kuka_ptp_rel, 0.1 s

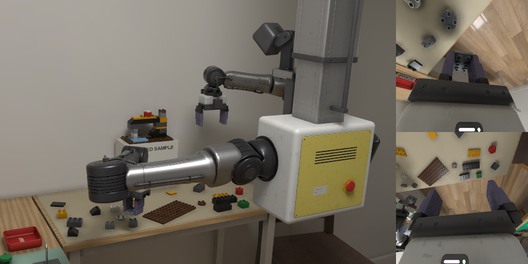R joints 109 8 -90 78 -72 96 -109, 528 37 311, 0 0 -100, 0 -100 0, 94. L joints 18 88 -28 128 82 -84 -19, 344 426 88, 0 0 -100, -85 -52 0, 31. Torso joints 421. Base. Camera -1066 1010 734, 84 -48 -24, -49 -87 5

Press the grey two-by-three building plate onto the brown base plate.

R: PTP_REL {A1 -0.08, A2 0.04, A3 -0.06, A4 0.11, A5 -0.07, A6 -0.09, A7 0.04}
L: PTP_REL {A1 3.70, A2 -1.82, A3 -3.74, A4 0.64, A5 -1.16, A6 -1.15, A7 2.31}
L: GRIP(1.3)
SET_torso({t1 1.2})
